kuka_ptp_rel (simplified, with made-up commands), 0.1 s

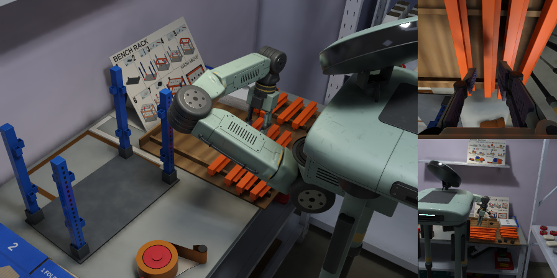R joints -21 113 80 122 63 97 -12, 506 -224 134, 1 20 -98, -100 0 -1, 38. Torso joints 618. Base. Camera 2 837 1043, 42 -65 -63, -83 -55 2

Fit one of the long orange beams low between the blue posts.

; hold
